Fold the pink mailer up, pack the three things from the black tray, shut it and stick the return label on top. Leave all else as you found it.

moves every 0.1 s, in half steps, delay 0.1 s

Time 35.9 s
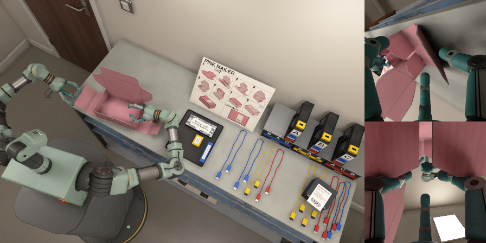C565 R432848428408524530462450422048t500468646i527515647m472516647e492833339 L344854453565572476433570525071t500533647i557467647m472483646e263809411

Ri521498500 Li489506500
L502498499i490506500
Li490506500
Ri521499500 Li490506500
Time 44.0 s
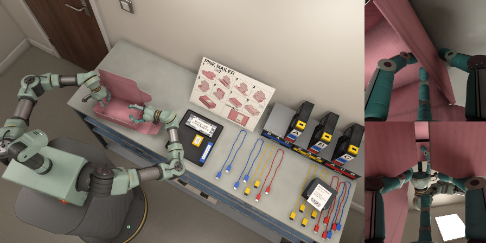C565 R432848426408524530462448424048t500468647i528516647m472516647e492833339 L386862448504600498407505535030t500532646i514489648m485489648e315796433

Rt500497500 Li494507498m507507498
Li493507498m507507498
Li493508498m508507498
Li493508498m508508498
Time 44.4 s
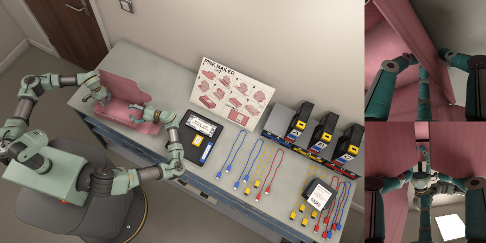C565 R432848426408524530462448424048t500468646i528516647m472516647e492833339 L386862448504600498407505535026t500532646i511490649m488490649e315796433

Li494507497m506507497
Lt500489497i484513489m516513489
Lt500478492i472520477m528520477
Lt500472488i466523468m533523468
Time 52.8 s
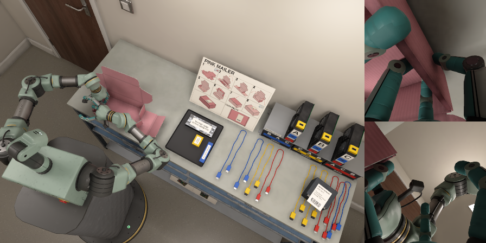C565 R371838427409512539470416455102t500439646i551529647m450529647e473844354 L385865448504600498406504535004t500520642i505501645m496501644e315797432

R496498498496506500500t500512501i490494500m510494500 Lt500499500i504501500m496501500
R499486494496508500500t500512501i490494500m510494500 Lt500501500i508500501m493500501
R503462486498508501500t500509500i490494500m510494500 Lt500503500i509500501m491499501
R515450479t500505500i490494500m510494500 Lt500504500i508499501m492499501
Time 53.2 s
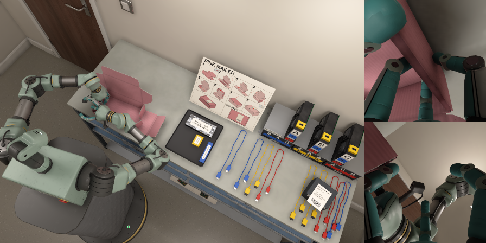C565 R370838427410513541469415457081t500450647i542524647m459524647e473845354 L385865448504600498406504535010t500522643i509500645m492499644e315797432

R527448471t500505500i490494500m510494500 Lt500509501i511494501m489495501
R545460470499500498500t500511500i491495500m505497500 L498496497t500521503i523483501m475484501
R565476469495502496500t500512500i495498500m505497500e560464468 L496490498500502500500t500520503i521483501m476483501
R593494468486504492500t500503499i497498499m504498499e576450453 L496474498500506500500t500513502i515487501m484487501
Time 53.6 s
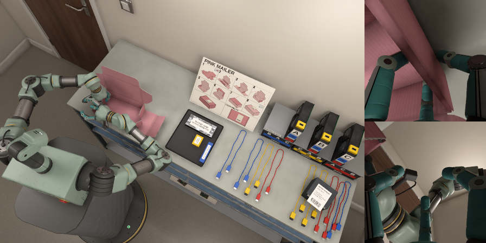C565 R375831423411513543468415458060t500459647i531518647m468518647e478841351 L385865448504600498406504535043t500536645i525491646m476491646e314797432

R625506467475506487500t500509497i485492495m517491495e593434438 L497450499500508500500t500503501i506494500
R651514467467510481500t500503499i497498499m503498499e602418425 L498424497500508500500t500497500i501498500m500498500
R672516466460512478500t500513497i488493496m512493496e602404418 L500408493t500495500i499499500
R680516464457512477500t500500501i506504502m493504502 L507408484500504500500t500494500m501499500
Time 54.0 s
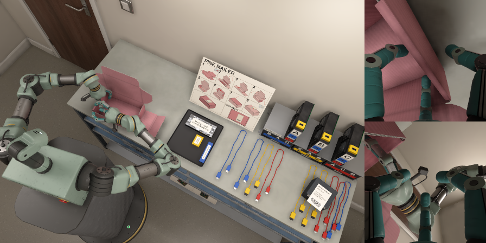C565 R394833419413524544460413470041t500467645i523513644m477513645e493830340 L385858448504600498408504539065t500543646i535482647m465482646e314791433

R681510461457512480500t500499502i506503502 L518426472
R679506459458510481500 L537452461499502503500m501500500
R679502459458510486500t500498501m496502501 L561478450501500506500i499500500
R683500457458512489500 L579500446504500510500m502500500
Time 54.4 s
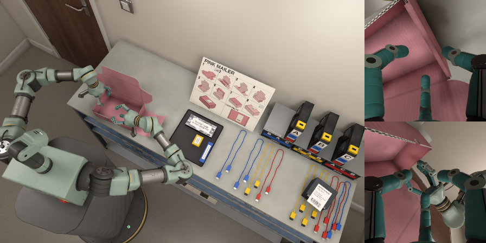C565 R422836413420543541450414493049t500467647i528516646m472516646e505815326 L388847444503600498408504540061t500537646i534481647m466481646e318785434

R683496457459512490500 L584518450m501500500
R675496455460512489500 L581536457i499500500
R657498457465508489500 L569560464
R633506460470506486500 L553580472
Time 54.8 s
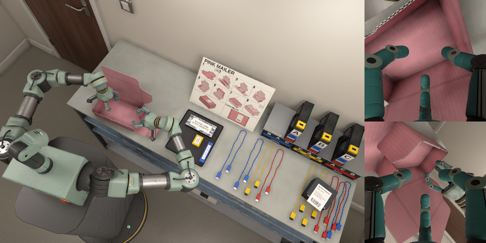C565 R450837407425556536445418515050t500467647i528516646m471516646e510804316 L401850437499600500408499540060t500537646i533481647m467481646e332788432

R604524463478504483500 L533598482
R578560470483504480500 L517596489
R556610477487502480500 L506584494
R538626481490500480500 L500560496
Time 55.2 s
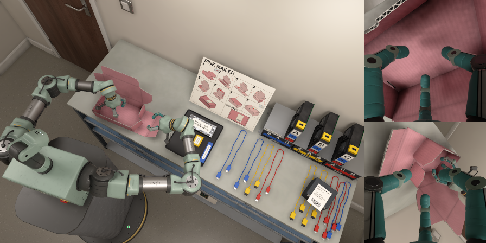C565 R467842401431566530439425526050t500467647i529516646m471516646e511801313 L407864435499600500408499540059t500537646i533481647m467481646e337797430

R520600487
L497514499
Lm500499501
Li499499501
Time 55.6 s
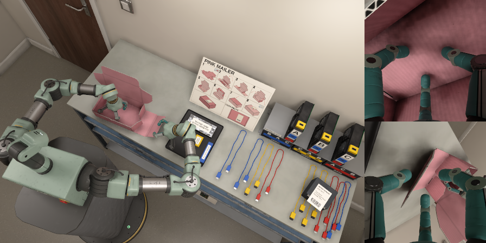C565 R471856399436571528434430528050t500467647i529516646m471516646e510804313 L407868434500600500408500540059t500537646i533482646m467482646e337800430

Li499498501
hold
Lt500501501
hold
R499498503 Lm500499502
hold
Li498497502m500498502
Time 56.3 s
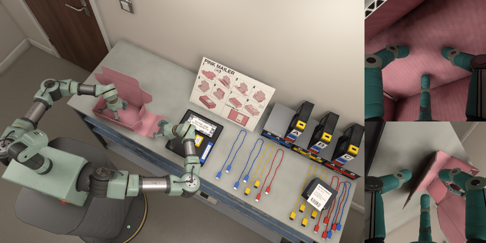C565 R471857399436572527434430528050t500467647i529516646m471516646e510804314 L407868434500600500408500540059t500537647i533482646m468482646e337800430

Li498497501
hold
R497496499
hold
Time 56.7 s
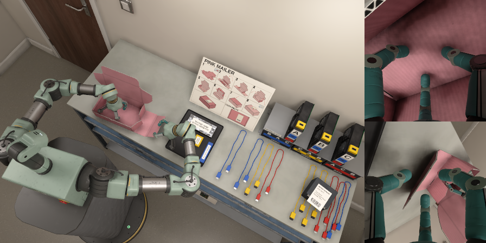C565 R471857400436572527434430528050t500467647i529516646m471516646e510804314 L407868434500600500408500540059t500537647i533482647m468482647e337800430

R496490500 Li497496501
R487444506501500502500 Lm499497501
R472394512500500504500
R440386528503500508500
R404418538504498510500
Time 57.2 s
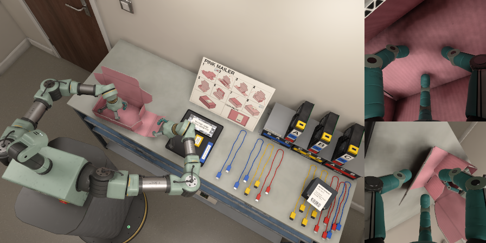C565 R469849401435571528435429528050t500467647i529516646m471516646e510802315 L407868434500600500408500540059t500537647i533482647m468482647e337800430

R370472548505490516500
R355514550507480519500 Li497496500m498497500
R375544542507478519500 L496514498t500502500i496496500
R407560532 Lm498497501
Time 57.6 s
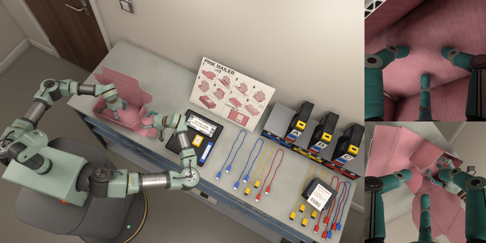C565 R451843408429565526439424522050t500467647i529516646m471516646e507809326 L407868435500600500408500540059t500537647i533482647m468481646e337800430

R428550528
R429530534 Li496496501
R422512541
R414502544
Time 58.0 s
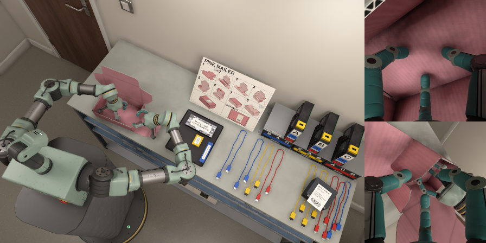C565 R439851413425561523441421518050t500467647i529516646m471516646e503816333 L407868434500600500408500540059t500538646i532480646m468482646e337800430

R407500532
R405498514 Li499498501
R412500491
R425500478 Li500499501
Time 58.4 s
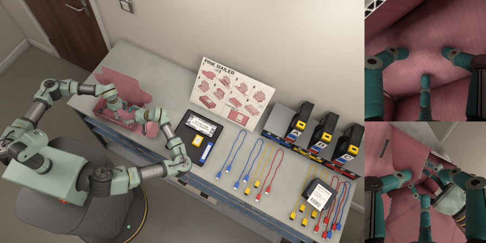C565 R425851417425562523441421518050t500467647i529516646m471516646e499819341 L407868434500600500408500540059t500538646i531479646m468482646e337800430

R449500478
R474500485 Lm498496502
R518498506 Li501500501
R559496522 Lt500501501
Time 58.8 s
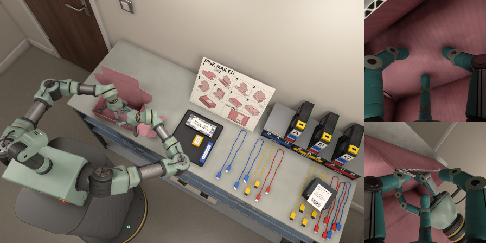C565 R418851415425562523441421518050t500467647i529516646m471516646e498821341 L407868434500600500408500540059t500538646i531480646m468482646e337800430

R598494517
R618492497 Li502501501
R629474469498508497500
R632454451497514492500 Lm497495501
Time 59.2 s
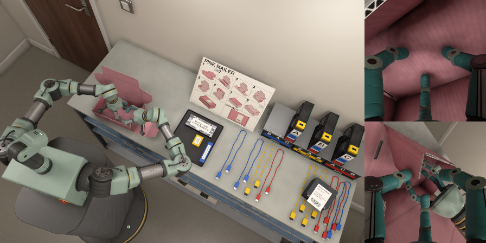C565 R432851416425562523441421518050t500467647i529516646m471516646e502816336 L407868435500600500408500539059t500538647i531480647m468482647e337800430

R637444441496518486500 Li502501501
R641450436494516483500 Li503501501
R645472434493512481500 Li503502501m496495501
R644500436492506484500
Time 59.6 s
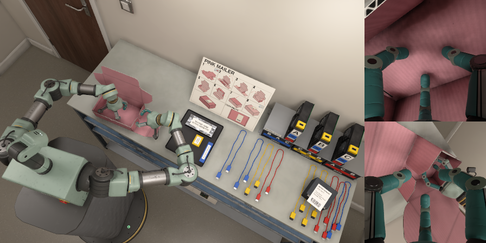C565 R453844408431567528438426525050t500467647i529516646m471516646e509805321 L407868434500600500408500539059t500538647i531480647m468481647e337800430

R612548449
R572590467496500493500 Li504502501
R532592483 Lt500500499
Li504503501
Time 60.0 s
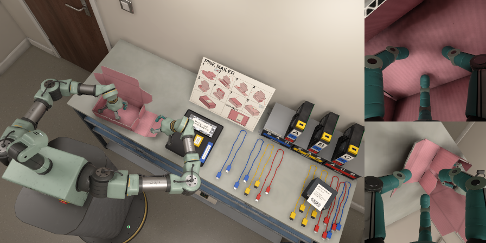C565 R470851400436571527434430528050t500467647i529516646m471516646e510803314 L407868434500600500408500539060t500538647i531480647m467480647e337800430

R502526499 Lm498497501
Lt500499500i504502501
hold
Lm498498501
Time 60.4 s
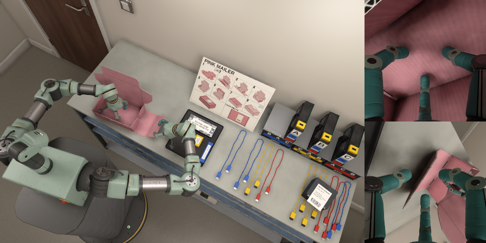C565 R471857400436572527434431528050t500467647i529516646m471516646e510805314 L407868435501600500408501539060t500538646i532481646m466480647e337800430

R494498501 Lm499498501
R468506513500500496500 Li504503501m499499501
R438516525499500494500
R417524533499500494500
R413528535 Lm499500501
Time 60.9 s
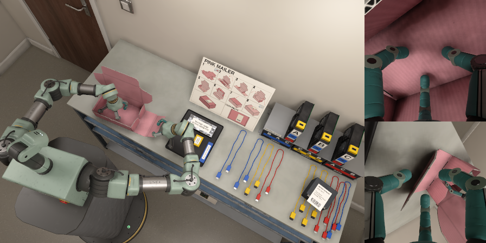C565 R467858402437573526432432529050t500467647i529516646m471516646e509807318 L407868435501600500408501539060t500538646i532481646m467480647e337800430

R423526531 Li505503501
R434522527 Lm500500501
R454506517503500505500
R470486509506500513500 Lm500501501
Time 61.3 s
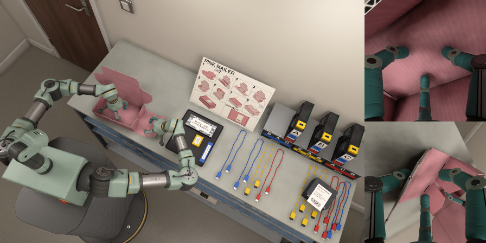C565 R455863407438574526432433529050t500466647i529516646m471516646e507812323 L407868435501600500408501539060t500538646i532481646m467480647e337800430

R484466505507500515500
R488454503
R486448504
R478444506500500500500t500503499 Lm500501501
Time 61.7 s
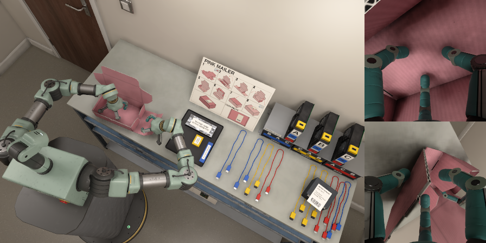C565 R453859408434569528436428527051t500465647i529516646m471516646e507812323 L408868435501600500408501540060t500538646i533482646m467481647e337800430

R470440512497500492500 Lt500499500
R460440515495500484500t500504499 Lt500499501
R447442521490500476500
R436446526488500470500t500504499 Lt500499501m501501501
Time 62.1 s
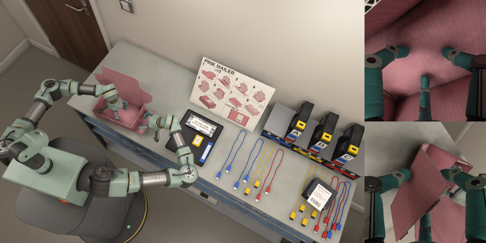C565 R449850409436572527433431528051t500466647i529516646m471516646e507809328 L408868435501600500408501540060t500538647i534482646m467480647e337800430

R429452530486500466500e479466607 Li503501502m501502501
R428458528487500468500
R470458512496500493500t500503500 Li502500502
R523456488510500524500 Li501500501
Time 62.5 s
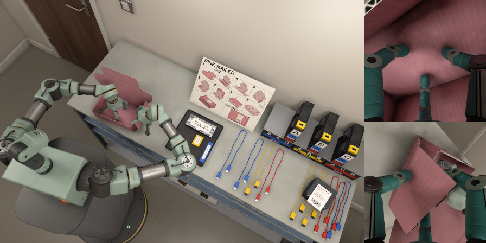C565 R439844414449583522423445532050t500467646i529516646m471516646e504804342 L407868435501600500408500540060t500537647i534483647m467480647e337799430

R586460472521502548500 Lt500500499i501499501m501503500
R630470467524502558500
R654492475524502554500
R655512484521502546500t500499500 Li501498501
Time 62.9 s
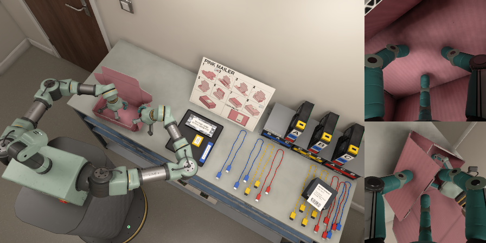C565 R450838410433569528437427527048t500469646i529516646m471516646e509805324 L408868434501600500408501540060t500537647i534483647m466481647e337800430

R615520492517500532500t500498500 Li501497500m502502499
R568514496 Lm503502499
R527504498505500509500 Li500497500
Rt500499500 Li500497501m503503500
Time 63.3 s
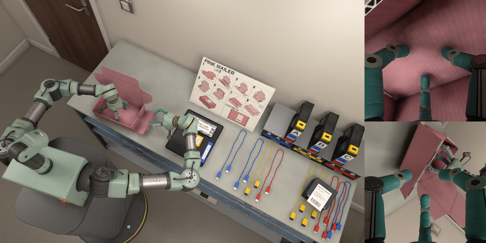C565 R467840409422553533451415520049t500468646i529516646m471516646e509806319 L407868435501600500408501540060t500537646i534483646m466480646e337800430

Lt500501501i499497501m503504500
Lt500502501i499497501m503504500
Li499497501m503503500
Li499497501
R497500499
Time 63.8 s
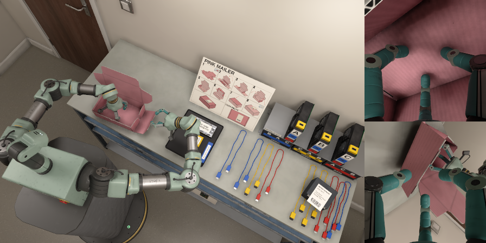C565 R468840409422553533451415521050t500467646i529516646m471516646e509806319 L407868435500600500408500540058t500536646i534482646m468482646e337800430

Lt500503501
Li498496502
Lt500504501
Lm502501501
hold
Lt500504501i498496501m501500501
R497498499
R503516501 Li498495501m501499501
R513550506501500502500 Lt500503500
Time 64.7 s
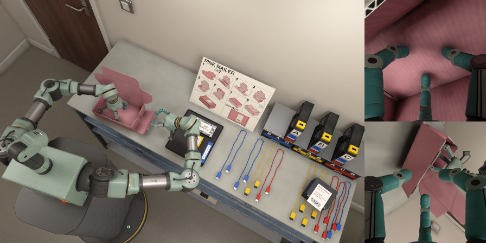C565 R468840409422553533451415521050t500467646i529516646m471516646e509806319 L407868434500600500408500540058t500538647i533482647m468483647e337800430

R514576510504502507500 Lm500499500
R500578514507502515500 Lm500498500
R470554521509502518500 Lt500501500
R436518530509500518500
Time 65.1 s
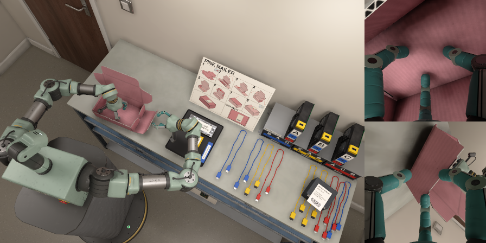C565 R469850410420549535455413519050t500467646i529516646m471516646e507813321 L407868434500600499408500540060t500540647i533481647m468482646e337800430

R414490537506500513500 Lt500500501i498495500
R405474540 Lt500499500
R407470539499500498500
R410474537496500490500 Lt500499500m499498501
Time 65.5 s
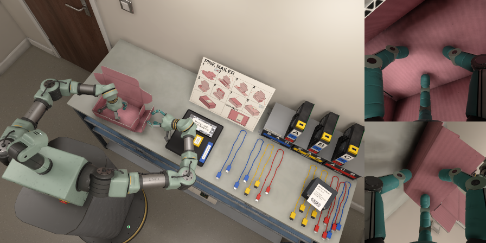C565 R458850416417542536461409516050t500467646i529516646m471516646e504817325 L407868434500600500408500540060t500539647i532480646m468482646e337799430

R415480534491500477500
R420486533485500465500 Li499498501
R427490531480500453500 Lt500498500i500499501
R436498526476500446500 Li500500501
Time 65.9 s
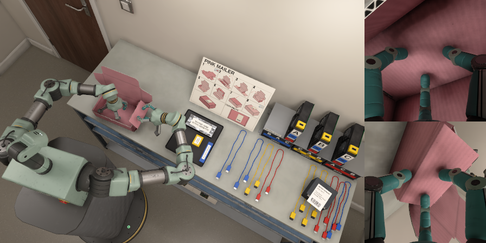C565 R445848421422553534451415521050t500467646i528516646m471517646e504814334 L407868434500600500408500540060t500539647i531478646m468482646e337799430

R450508522476502446500 Li500501501
R461518517479502452500 Lt500497500i501501501m498498501
R474522511485502465500 Li501502501
R485518507491500477500
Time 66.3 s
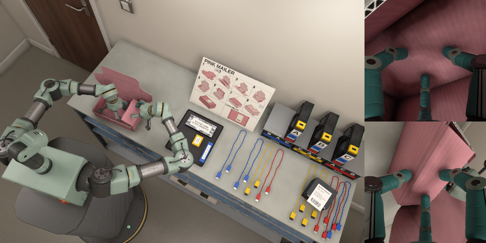C565 R438850424440575526431434530051t500467646i529517646m471518646e502808346 L407868435500600500408500540060t500539647i531478646m468482646e337799430

Lt500497500i502503502
Lt500496500i502504502m497497502
Rm501498500
Li502504502
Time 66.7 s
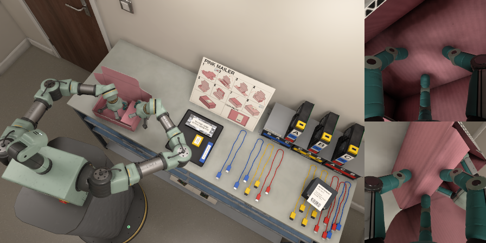C565 R437851425445580524427440532051t500467646i529518646m471518646e501807348 L407868434500600500408500539058t500537647i531479647m468482646e338799430

Ri500498500 Li503504501
Rm500497500
R497506499499500494500t500505500i496497500m504496500 Lm496495501
R496516500492500484500 Lt500500499i503505500
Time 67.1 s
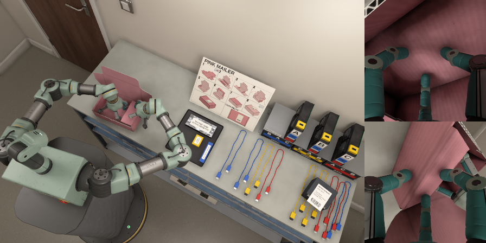C565 R437851425445580524426440532051t500467646i529517647m471517647e501807348 L407868434500600500408500539057t500536647i531480647m469483647e337800430

R492528503484500467500t500499500
R487538506477500448500i496496500m505496500 Li504505500m496495501
R484542505472500435500i496497500 Lt500501500i504505501
R487540506470500429500i496497500m504496500 Lt500502500
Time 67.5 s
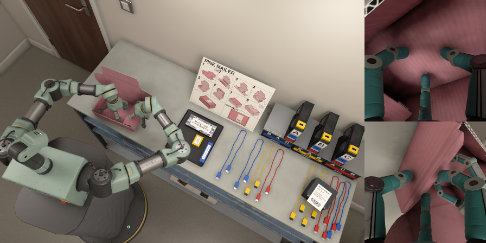C565 R436856425459590517417456535045t500467647i525515647m475515647e497803358 L408868434501600500408501539058t500536646i532481646m468482646e337800430

R492532503472500435500i495497500m505496500
R498522501478500450500i495496500m505496500 Lt500502501m497496502
R502514499487500468500i495496500m505496500 Li502502501
R503508498494500483500i495496499m505496499 Li501501501m497497502
